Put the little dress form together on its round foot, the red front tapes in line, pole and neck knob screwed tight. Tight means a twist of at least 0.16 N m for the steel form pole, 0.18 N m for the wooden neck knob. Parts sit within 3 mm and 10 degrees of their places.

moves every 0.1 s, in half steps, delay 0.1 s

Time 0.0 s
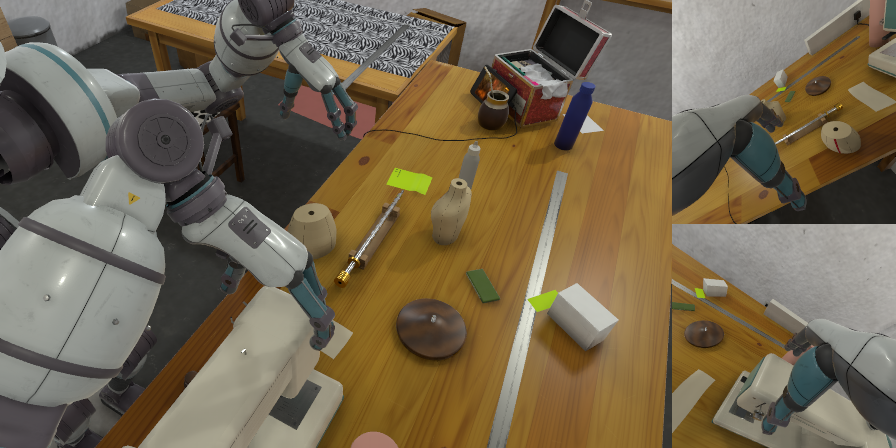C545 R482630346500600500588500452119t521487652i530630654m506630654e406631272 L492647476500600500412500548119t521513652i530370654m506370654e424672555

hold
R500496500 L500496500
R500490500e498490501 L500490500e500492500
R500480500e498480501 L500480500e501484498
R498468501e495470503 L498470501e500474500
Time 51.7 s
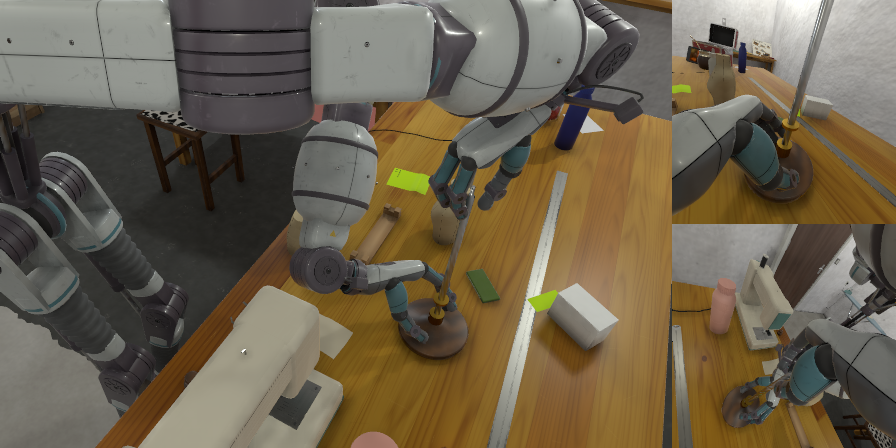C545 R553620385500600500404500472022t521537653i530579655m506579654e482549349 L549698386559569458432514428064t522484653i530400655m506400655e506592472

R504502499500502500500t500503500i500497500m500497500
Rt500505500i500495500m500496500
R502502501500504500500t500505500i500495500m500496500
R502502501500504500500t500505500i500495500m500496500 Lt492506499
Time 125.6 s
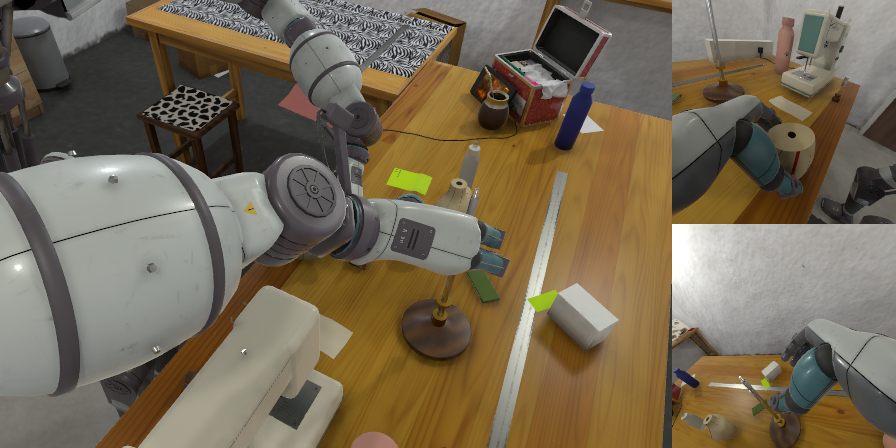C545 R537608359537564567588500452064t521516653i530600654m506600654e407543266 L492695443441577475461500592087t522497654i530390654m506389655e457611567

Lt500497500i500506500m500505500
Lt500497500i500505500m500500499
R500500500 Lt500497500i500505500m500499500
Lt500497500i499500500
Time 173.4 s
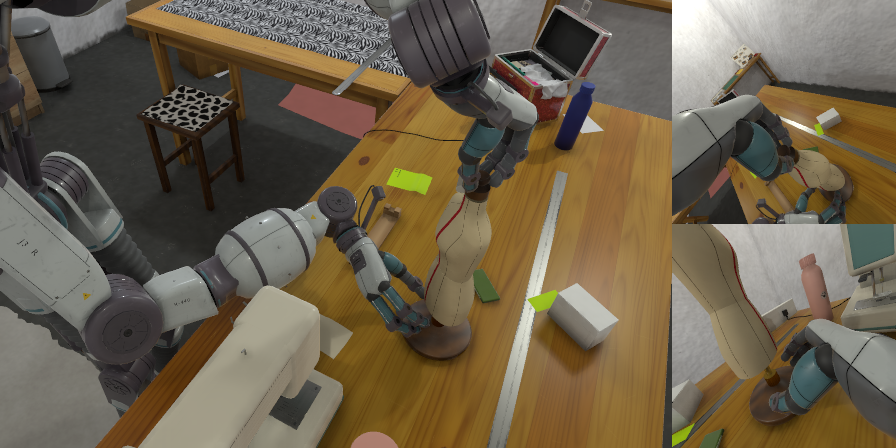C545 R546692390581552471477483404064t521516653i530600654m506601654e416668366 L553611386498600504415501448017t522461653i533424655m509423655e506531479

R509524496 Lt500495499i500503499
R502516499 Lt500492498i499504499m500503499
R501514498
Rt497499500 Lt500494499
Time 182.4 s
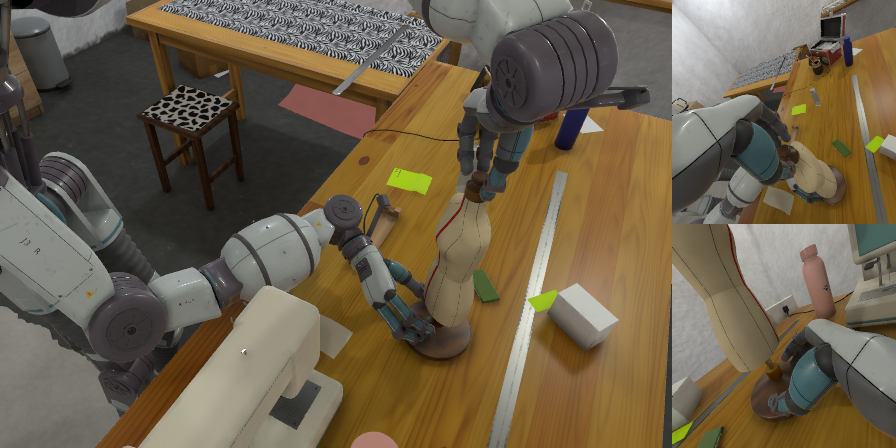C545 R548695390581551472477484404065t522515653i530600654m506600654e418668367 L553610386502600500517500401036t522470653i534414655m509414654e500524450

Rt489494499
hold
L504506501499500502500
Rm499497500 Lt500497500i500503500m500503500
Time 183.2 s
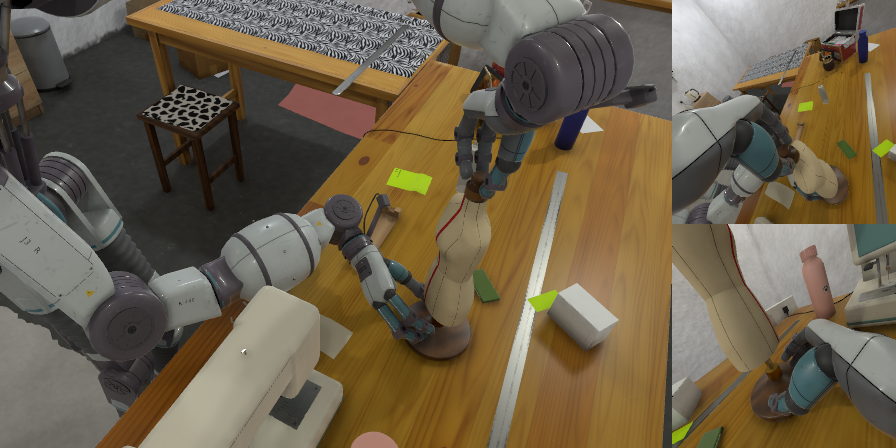C545 R548695390581551472476484404064t522516653i530600654m506600655e418668367 L553611386500600500519500402021t522463653i534421655m509422654e500526449

Rt489494499 L506506500500508500500t500499499i499503499m500501499
Rm498498500 L506506500500516500500t501489497i499507498m499506498e497488503
L506506500500534500500t502479493i498510496m499509496
L506506500500558500500t502476492i498511496m499511496
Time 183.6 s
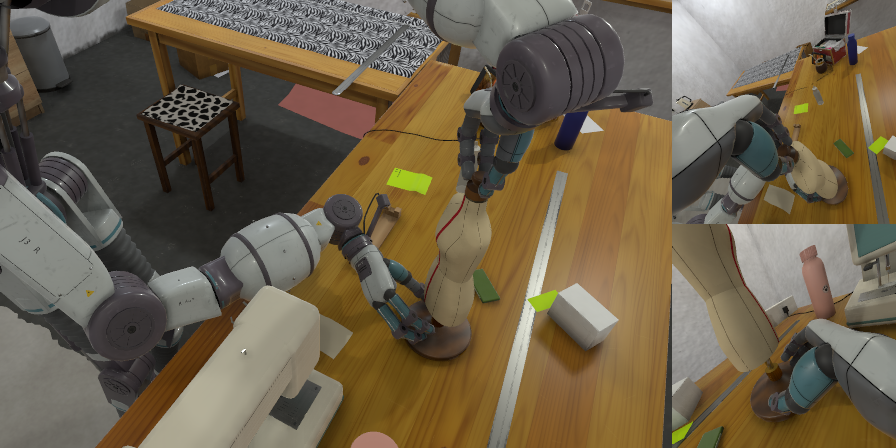C545 R548695390581551472476484404064t522516654i530600654m506600655e418668367 L553611386501600500509500400017t522461653i534424654m509423654e500524449

L506506500500584500500t502476492i498512497m500511496e495454548
L504506501500602500500i498511497m500511496e502462575
Rm498498499 L504506501498608499500e513488603
L506506500498608499500e521514622
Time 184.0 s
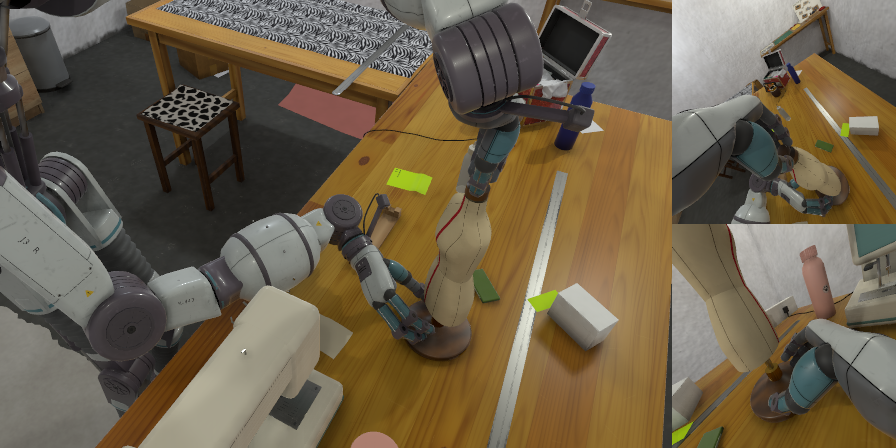C545 R548695390581551472477484404064t522515653i530600654m506600655e418667367 L553611386500600501440501420016t522460653i533425654m509424653e501517464

L506506500498608499500
Rt490494499 L506506500498608499500t502478492m500510496e503500619
L506506500498608501500e496500619
Rm499498500 L506506500498606501500e494512619
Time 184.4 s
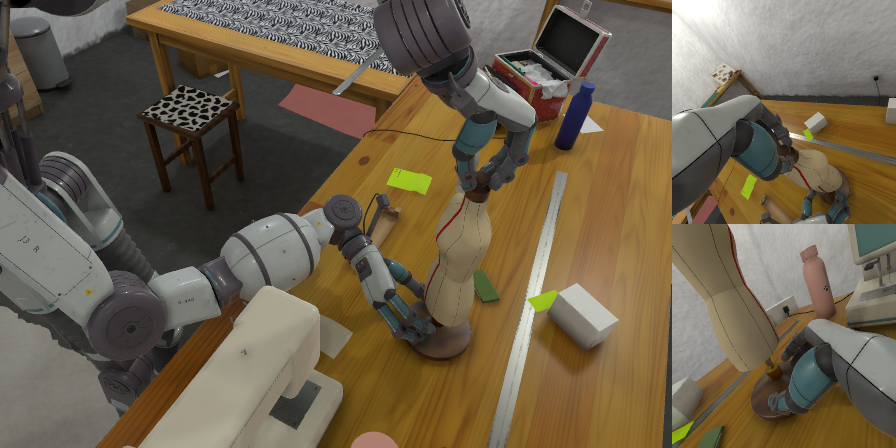C545 R548695390581551472477484404064t522516653i530600654m505601654e418667367 L553611386501600502401501486016t522461653i533425654m509424653e502517488

L506506500495602503500e495524611
L506506500495596503500
L506506500496584501500e496530574
L506506500498572501500
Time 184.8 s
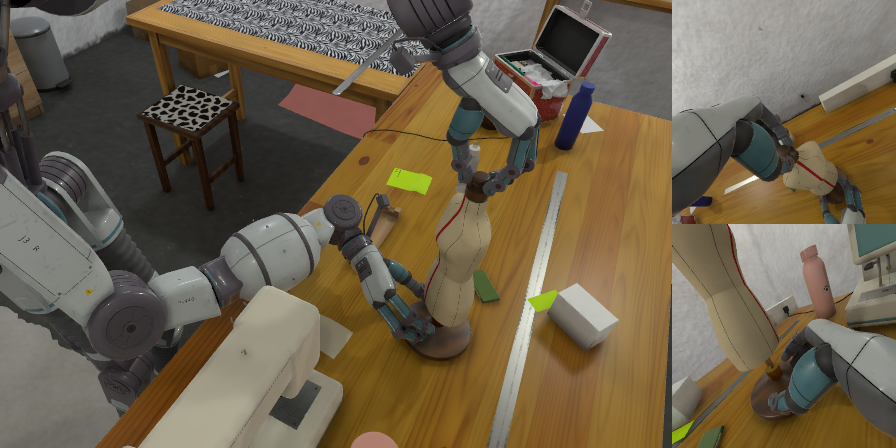C545 R548695390581551472477484404064t523516653i530600654m506601654e418668367 L553611386501600501415501552016t522461653i533425654m509425653e501522506

L507506498497566503500
Rm498497500 L507506498497562503500e504540532
L506506500497558503500
L504506499499558504500e507542512
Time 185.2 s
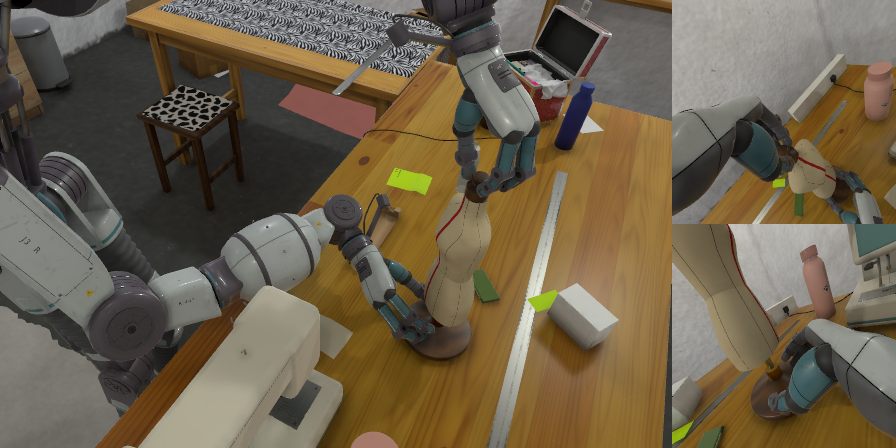C545 R548695390581551472477484404064t523516653i530600654m506601654e418668367 L553611386501600500446501584016t522461653i533425654m509425653e501529513

L505506497499558504500
L505506497499560504500
L504506499499564504500t500477493m499508497e518576488
L504506499499566504500
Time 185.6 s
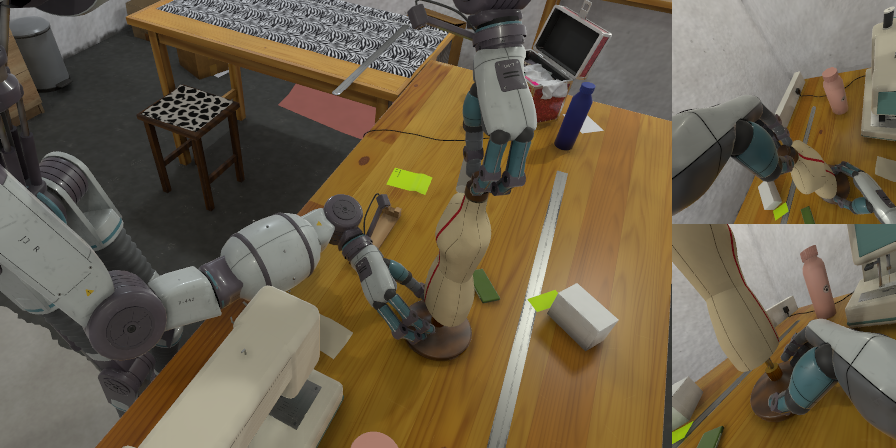C545 R548695390581551472477484404064t523516653i530600654m506600654e418667367 L553611386501600500488501599016t522461653i533425654m509425653e504542513

L505506497501574502500
Rm499498500 L505506497501584502500e523556432
Rm499498501 L505506497501592502500t500479493i499509497
Rt489493498 L505506497503600503500t500480494e521530385
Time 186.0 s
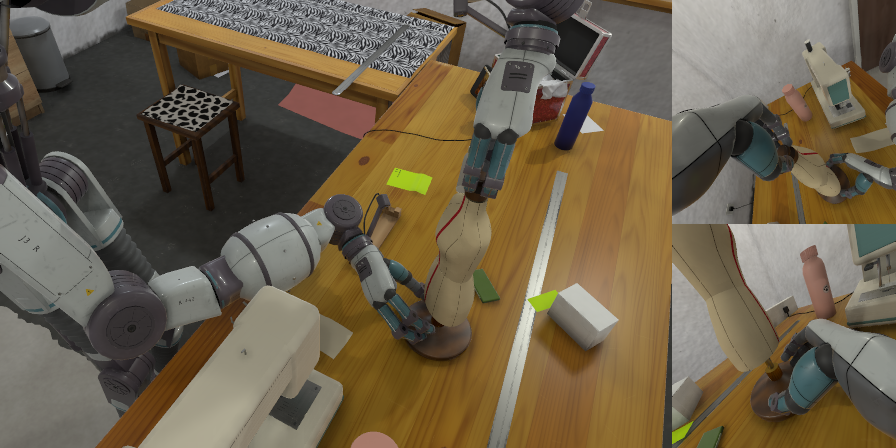C545 R548695390581551472477484404064t523516653i530600654m506600654e418667367 L553611386501600499545500589015t522461653i533425654m508425654e508553502

L505506497503606503500t500481494m500507497
L505506497503610503500e507506353
Rt489494499 L505506497506610502500t500482494i498508497
Rt489495499 L505506495506608500500e492488357
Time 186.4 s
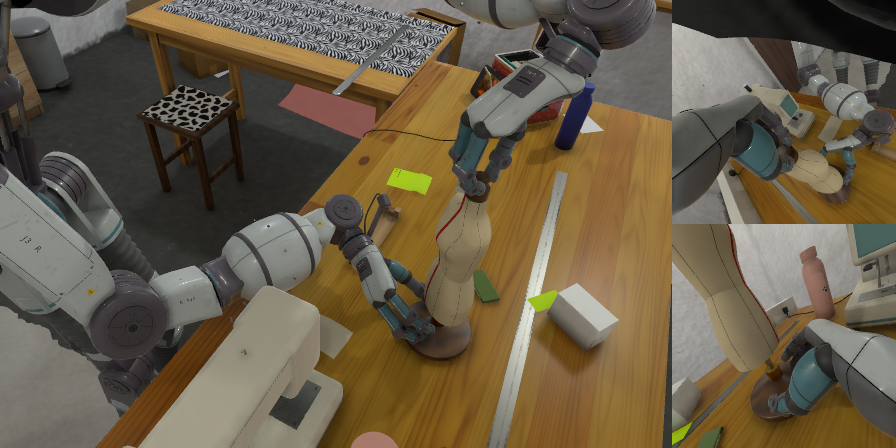C545 R548695390581551471476484404065t522515652i530600654m506600655e418667368 L554611386500600498595500532016t522460653i534425654m508424653e510556475

L503506497506602500500t500481494i498509497
Rt489496499 L503506497506588500500t500480493i498510497m500509497e483458402
L503506497506576500500t500479493e477426419
Rt489496500m498499500 L503504497504570499500t500478492i498511496e477424433
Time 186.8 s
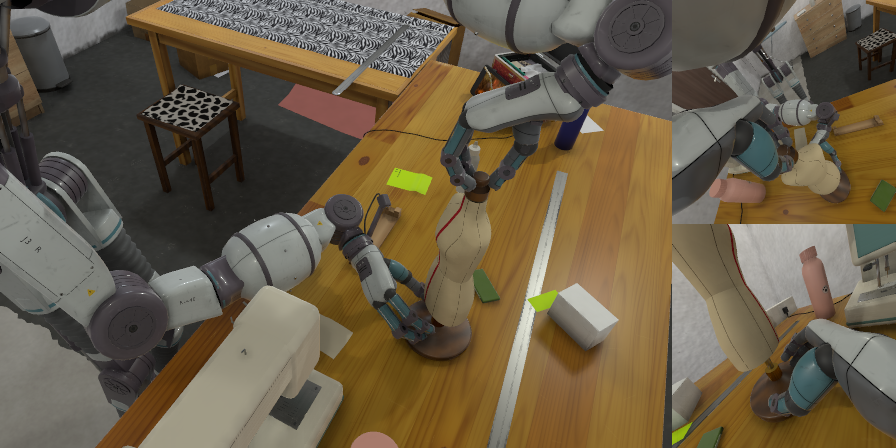C545 R548695390581551471476484404065t523515652i530600654m506600655e418667367 L554611386499600499594500467016t522460653i533425654m508424653e506547455

L503506497504562499500e478444452
Rt489497500 L504506499504546499500
L504506499502524499500
hold
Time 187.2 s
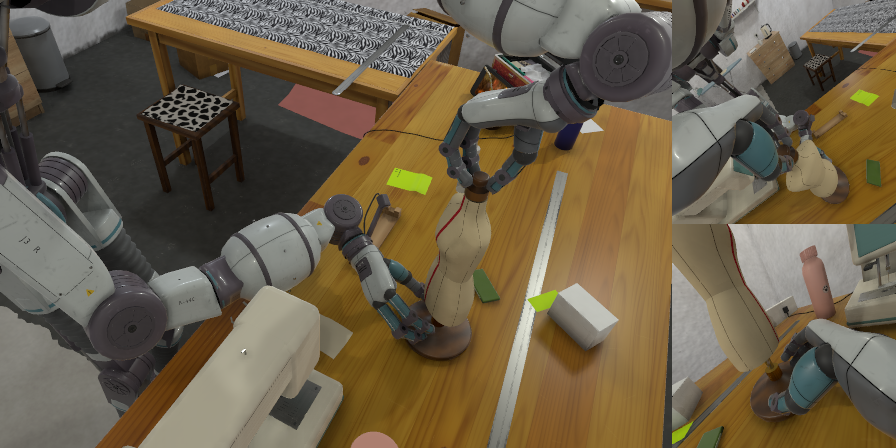C545 R548695390581551472477484404064t523516653i530600654m506600655e418667367 L554611386499600500578500438015t522460653i533425654m508424653e504540448

Lt500477492
hold
Lt500487496i499506498m500505498
L504506499502498499500t500499500i500501500m500501500
L504506499502496499500t500501500i500499500m500499500
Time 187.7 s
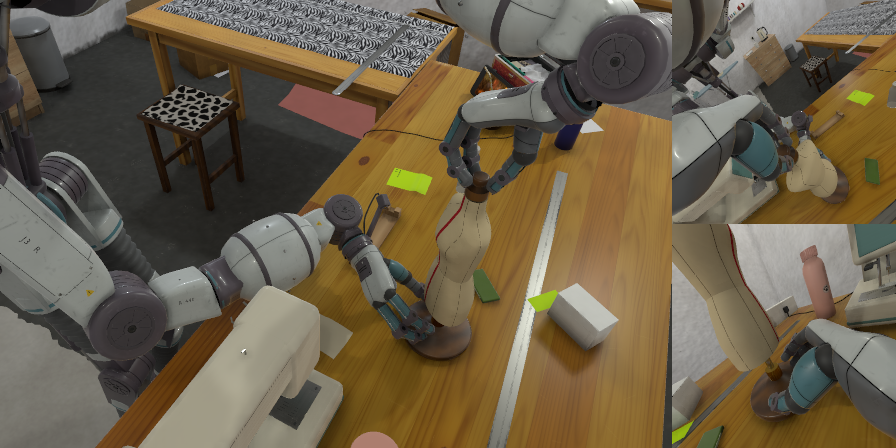C545 R548695390581551472477484404064t523516653i530600654m506601655e418668367 L554611386500600500578500437017t522461653i534424654m508424653e504540448

L502506499500494500500e498494499
Rt489495499m498498500 L502506499500486500500t500500499i500499500m500499500
L504504499500466500500t500501500i500499500m500498501
L504504499500442500500t500504500i500496500m500495500
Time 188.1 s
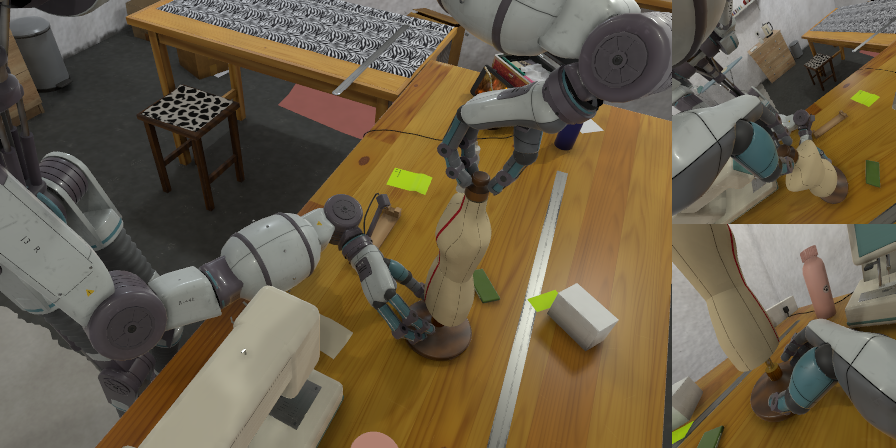C545 R548695390581551472477484404064t522516653i530600654m506600654e418667367 L553612386500600500585500448021t522463653i534422655m508422653e504540449

L506502502500416500500t500507500i499491499m500491500e514510547
L505502504499398502500i499491500m501493501
L503502503498390501500t500503500i500495500e518498607
L503502503498390501500i501500501m501500501
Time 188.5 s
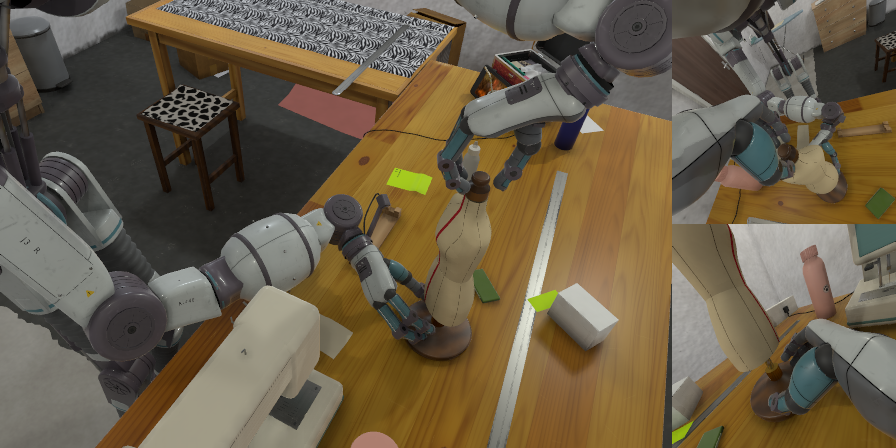C545 R548695390581551472477484404064t522516653i530600654m506600654e418668367 L554612386501600502600499503035t521469653i533414654m508414654e506542457

L501500502498390501500
L501502502495390503500i500501500
L502500501494390500500e489466640
L502498501494390500500e479444621
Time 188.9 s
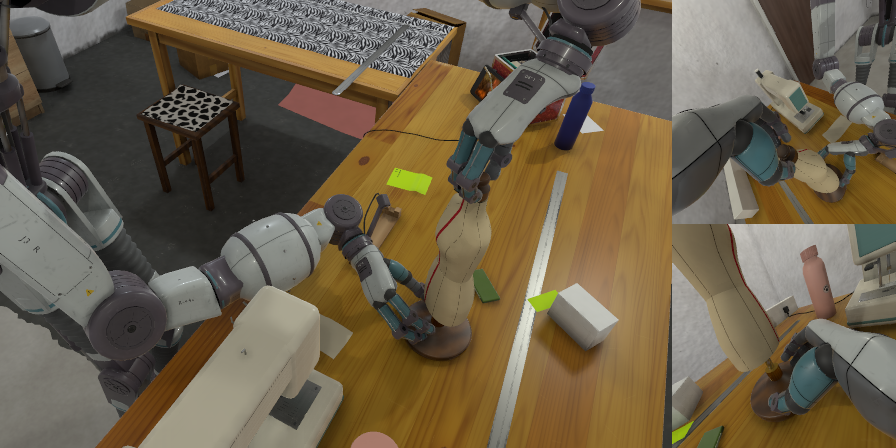C545 R548695390581551472477484404064t522516653i530600654m506601654e418667367 L554612386500600502560498580035t521470653i534415655m509415655e507537490

L501500498496394501500
L501502498496400501500e464412563
L501502496496410499500
L501502496496416499500e451370480
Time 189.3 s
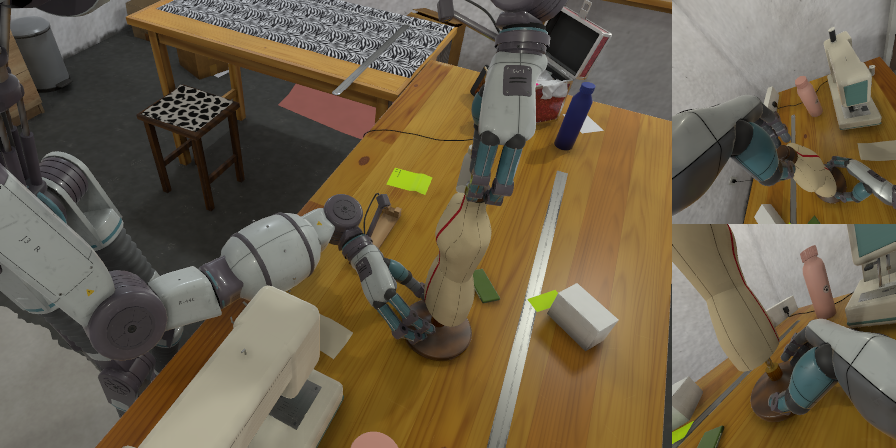C545 R548695390581551472477484404064t522516653i530600654m505601654e418667367 L553612386499600501493499600035t521470653i534415655m509415655e500518502

L501506498496430499500
L504502499499448498500
L506502502501464498500
L506502502501468498500e470444450
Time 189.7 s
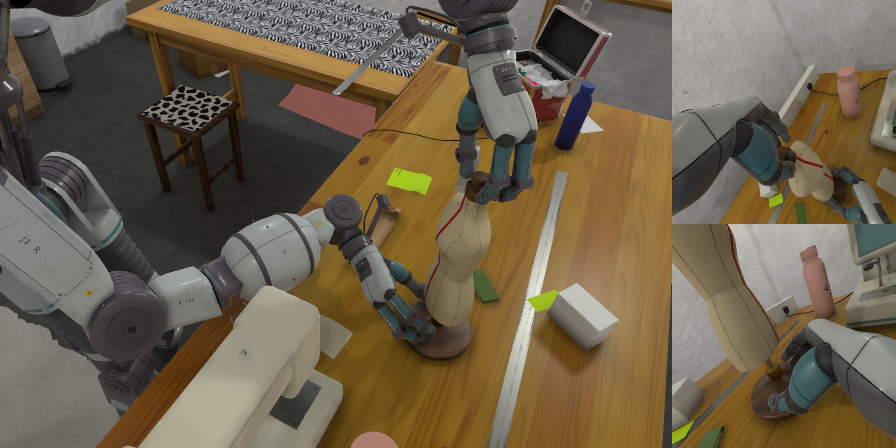C545 R548695390581551472477484404064t522516653i530600654m506600654e418667367 L553612386499600500457500590035t521470653i534415655m509415655e493500494

L506502502500470500500e478462467
L504502501500470500500e485476477
L506506502502470499500e491486487
L506500500501468498500e490484485
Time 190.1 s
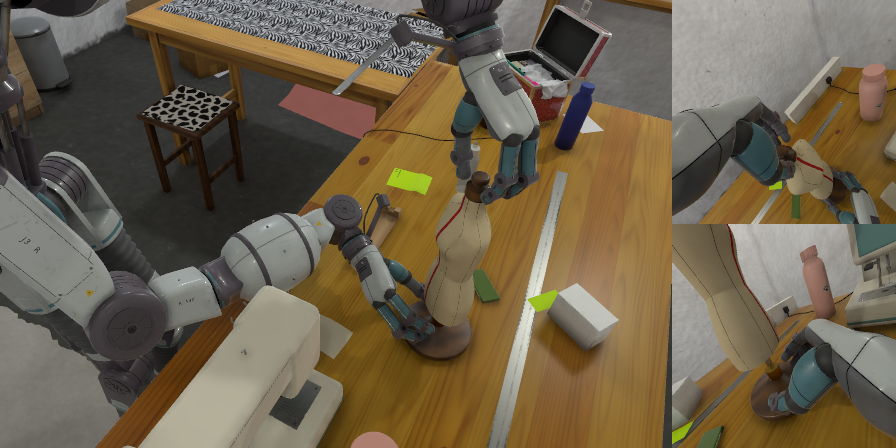C545 R548695390581551472477484404064t522516653i530600654m506601654e418667367 L553612386500600500436500577035t521470653i534415655m509415655e488492487

L505502497500464500500e490484476
L504506499500460500500e491486473
Rm499498500 L505500497501460498500e497490481
L505500497501460498500e502502494
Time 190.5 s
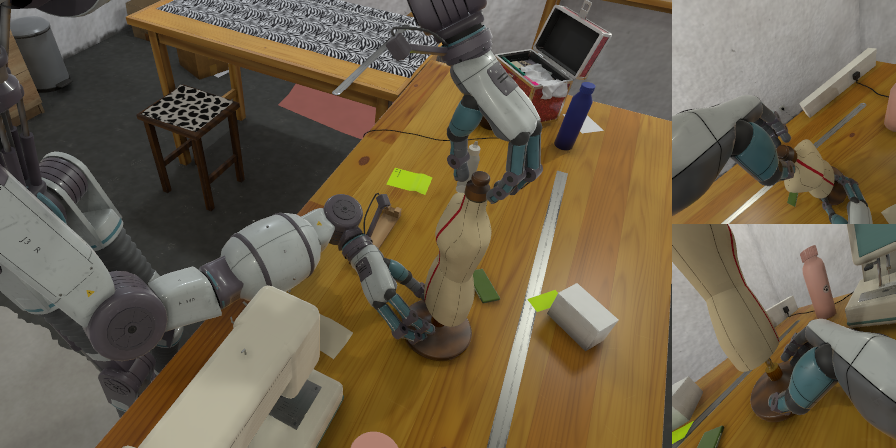C545 R548695390581551472477484404064t522516653i530600654m506600654e418667367 L553611386500600499418500557035t521470653i534415655m509415655e486489483

Rt490495499m499498501 L504506499500456500500e513518497
L506502500500436500500e510514478
L504504499500416500500e514520456
L502500494500404500500e530546460
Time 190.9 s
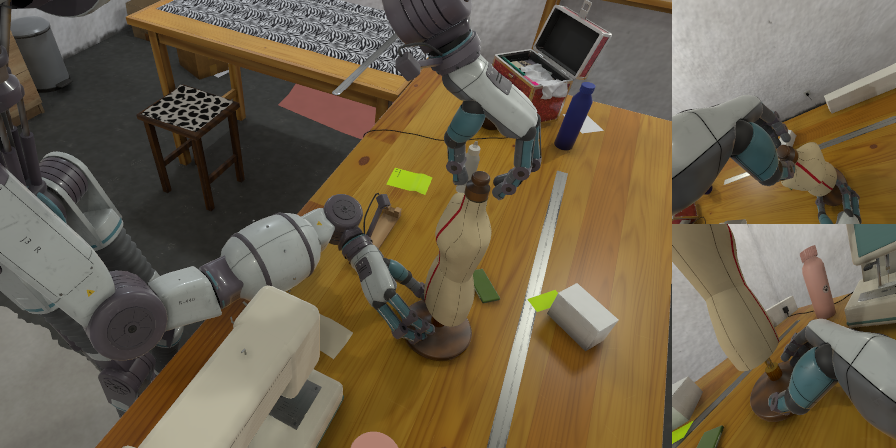C545 R548695390581551471476484404064t522516653i530600654m506601655e418668367 L554611386500600498401501515035t521470653i534415655m509415655e489492480

Rm499498500 L501508496502402501500e550582468
Rt489495499 L504504499502398501500e557606466
L506508502503394503500e548602445
Rm498499500 L504506501503392503500e526572422
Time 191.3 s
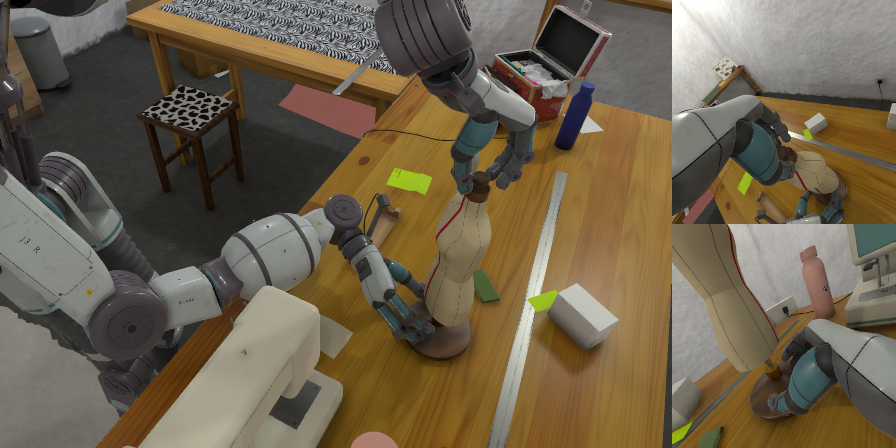C545 R548695390581551471476484404064t523516653i530600654m506600655e418667367 L554611386502600498417500444035t521470653i534415655m509415655e499511473

L501508496503392503500
L500504494503392503500e503546407
L501506496501390504500
L502506499501402504500e503552435
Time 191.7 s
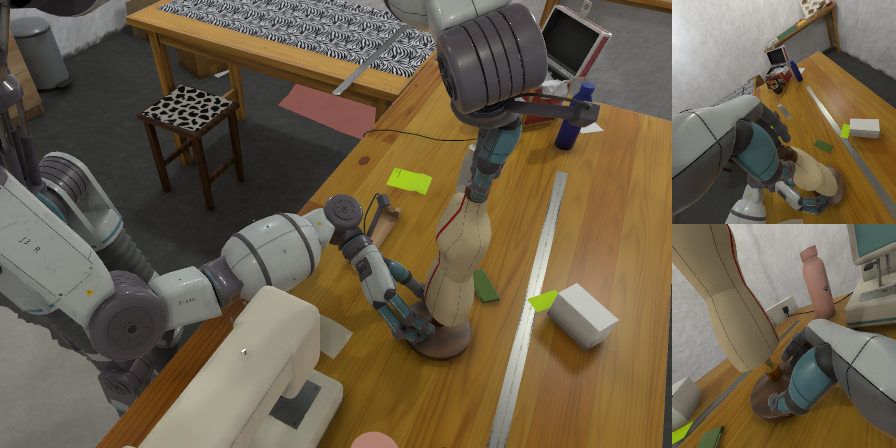C545 R548695390581551472477484404065t523515653i530600654m506600654e418667367 L554611385502600499481499402035t521470653i534415655m509415655e501522456

Rt489496499 L504504501501424504500
L502504501501452502500
L502504501501478502500
L502504499
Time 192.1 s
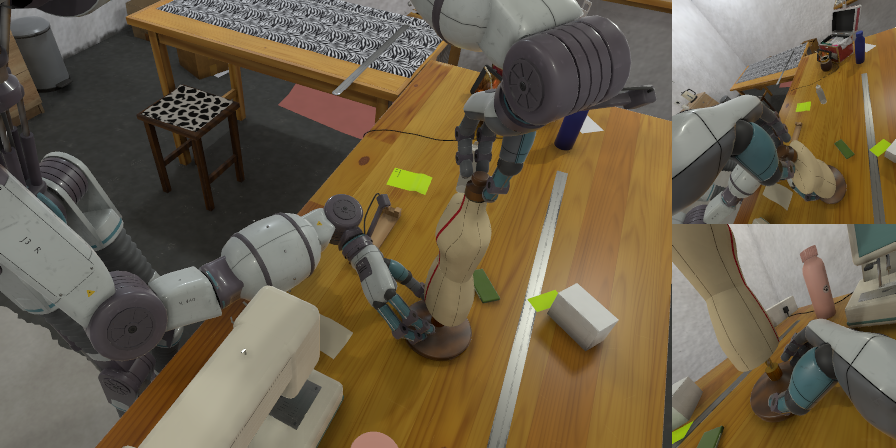C545 R548695390581551472477484404064t523516653i530600654m506600654e418668367 L554612386501600500520500402035t521470653i534415655m509415655e501528450

hold
hold
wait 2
L506506500
hold
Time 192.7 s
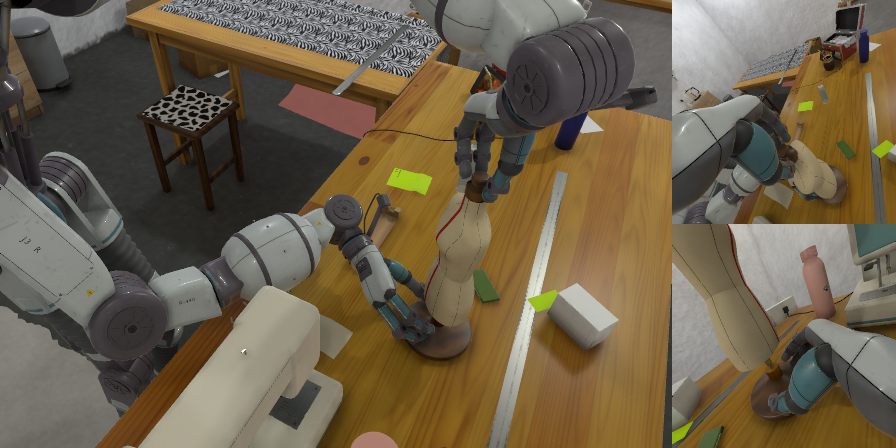C545 R548695390581551472477484404064t523516653i530600654m506600654e418668367 L554612386501600500520500402035t521470653i534415655m509415655e501528450

L506506500
Rt489496499
hold
Rm498499500 Lt500501501m500501500
L502502499t500497501i500504500m500505500
Rt488496499 L502502499500502500500t500494500i500507500m500508500
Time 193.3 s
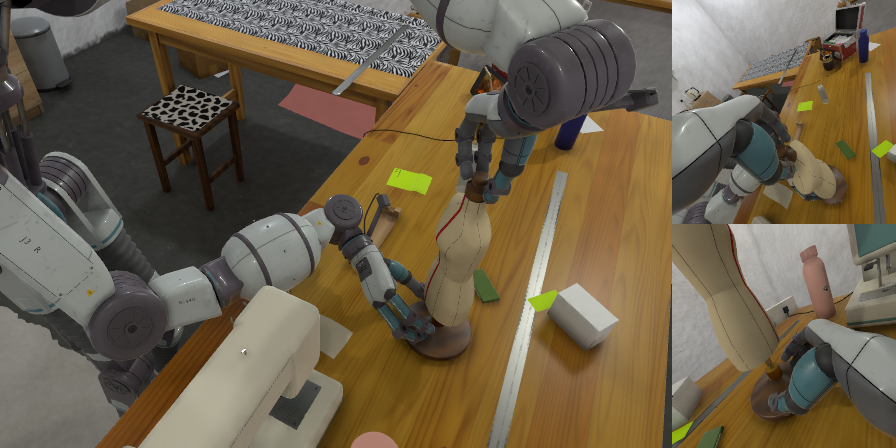C545 R548695390581551472477484404064t523516653i530600654m506601654e418668367 L554612386501600500520500402033t521470653i534415655m509416655e501528450

L502502499500504500500t500490500i500510500m500506500
L504500499500504500500t500495500i500505500m500501500
L505500497500506500500t500496500i500504500
L505502497500508500500t500499499i500501500m500503499
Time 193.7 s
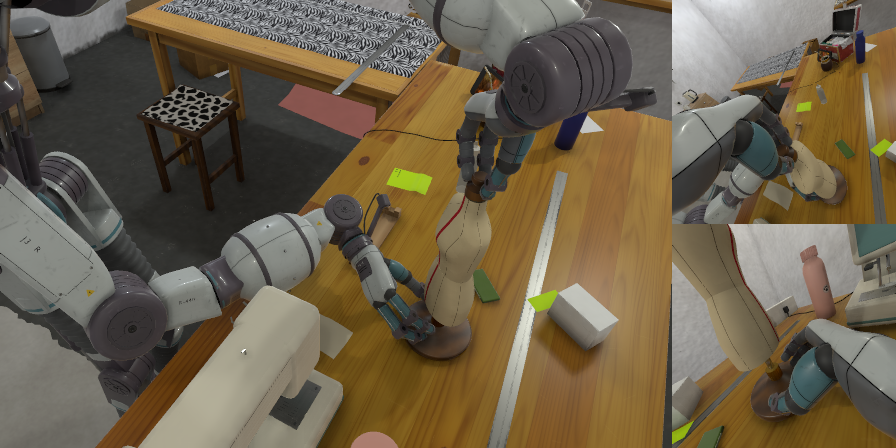C545 R548695390581551472477484404064t522516653i530600654m506601654e418668367 L554612386501600500517500401020t522462654i534423655m509420655e501528450

L502502499500522500500t501489496i499506498m500508497
L502502499500540500500t502480493i498510496m499512495e496472515
L504502499500566500500t502476492i498512496m499514494
Rm498498500 L504502499500590500500e494450552
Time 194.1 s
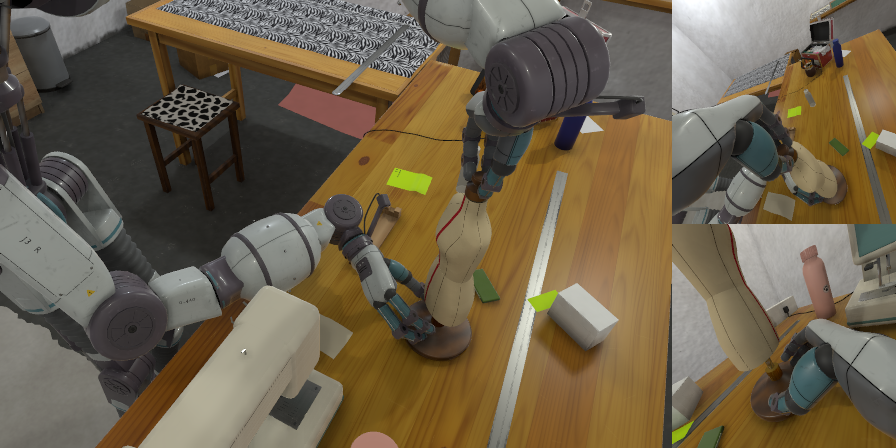C545 R548695390581551472477484404064t522516653i530600654m506601654e418668367 L554612386501600500496500400016t522460652i533426654m509420655e501525452

L504502499500604500500
Rm498498501 L504502501498608499500i499509497m500514494e509480602
L504500501498608499500
Rt489497500 L506500502496606499500
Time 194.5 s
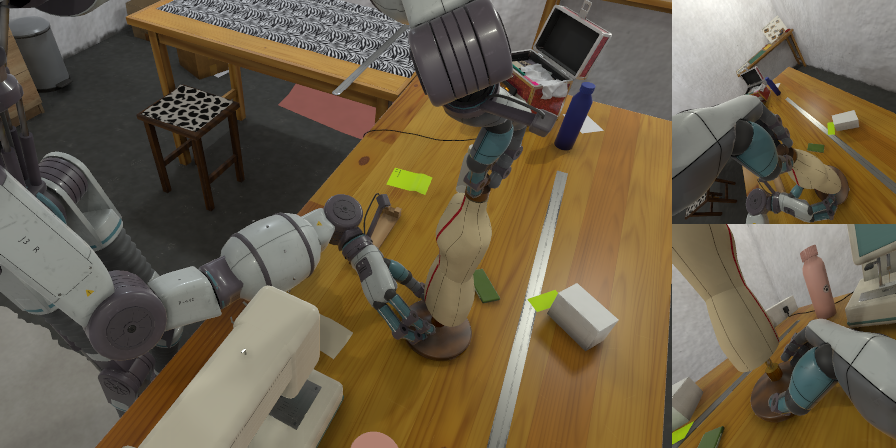C545 R548695390581551472477484404065t522515653i530600654m506600654e418668367 L553612385500600502422501438015t521460652i534427654m509421655e501517471

L506500500496606501500e499492618
L506500500496608501500
Rt489496499 L506502502496606501500e495514617
Rm499498500 L508502502496600501500t503478493i498507498m499514495
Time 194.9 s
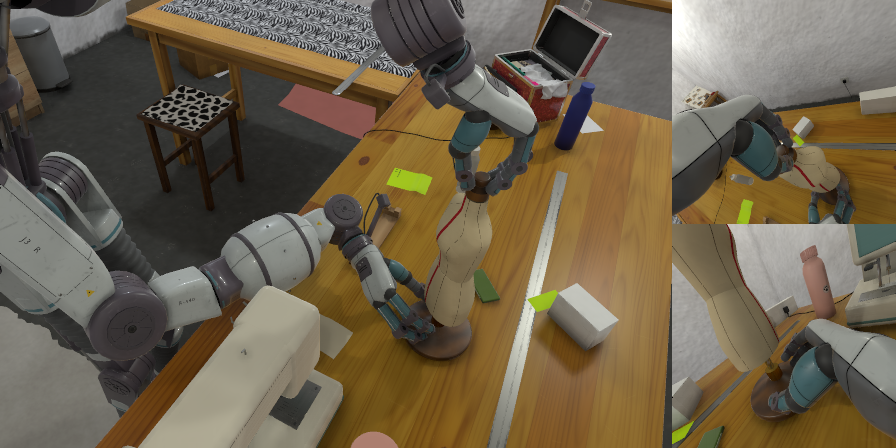C545 R548695390581551472477484404064t522516654i530600654m506601655e418668367 L553612385501600501400501502015t521460653i534428654m509421655e501517489

L508502500496590501500e495526588
L508502500497578503500e496528567
Rt489495498 L508502500497570503500t501480493i498506497m500512495e498530551
L509502498497564503500t501481494i499506498m500511495e502534540
